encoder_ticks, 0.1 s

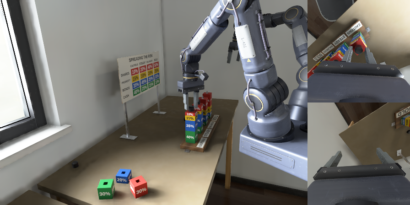R joints 10 30 10 61 -24 79 -8, 578 -330 324, 17 2 -99, -11 99 0, 110. L joints -6 7 -12 120 -23 54 -2, 351 278 194, 0 0 -100, 17 99 0, 38. Torso joints 535. Base. Camera -318 910 493, 80 -52 -29, -56 -83 -6
2158,2387,2157,2747,1778,2944,1962,110,1979,2126,1910,3411,1785,2659,2025,38,535,0,0,2048

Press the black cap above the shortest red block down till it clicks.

2158,2387,2157,2747,1778,2944,1962,110,1971,2109,1917,3396,1789,2693,2025,38,535,0,0,2048
